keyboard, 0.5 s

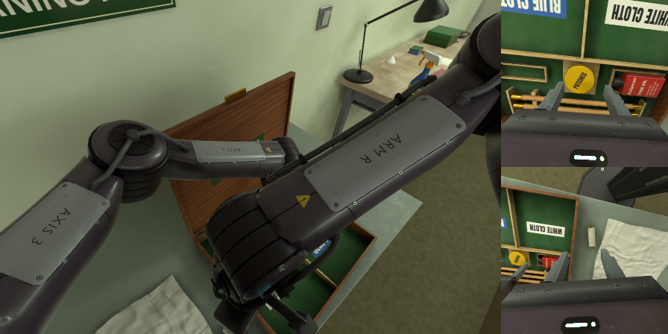R -3 490 112, 1 100 -1, -54 -1 -84, 55. L 64 622 363, 0 100 0, -71 0 -70, 68. Base. Head 0 46. Camera 691, 0 72 69, 100 0 0

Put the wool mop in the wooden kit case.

R> a5 f77 s20 L> a96 r16 s53 q13
